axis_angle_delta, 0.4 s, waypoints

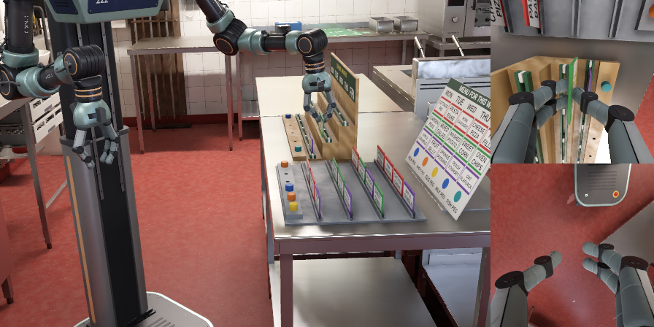R 276 -240 169, 0 0 -100, -2 100 0, 26, tips 0 -22 146, 12 21 147, -12 21 147. L 442 457 139, 6 12 -99, -75 -65 -13, 0, tips 0 7 145, 12 -9 146, -12 -9 146. Base. Camera 1352 -905 594, -63 69 -35, 75 66 -4

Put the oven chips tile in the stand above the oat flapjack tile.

right position: 0.1 0.0 0.0; gripper: 2.6; thumb: 0.0 -0.1 0.1; index: 0.0 0.0 0.0; middle: 0.0 0.0 0.0
left position: -0.6 4.2 -0.4; rotation: 0.28 0.96 -0.03 1.5; gripper: 0.0; thumb: 0.0 -0.9 -0.5; index: 0.0 0.6 -0.3; middle: 0.0 0.6 -0.3
base: 0.0 0.0 0.0
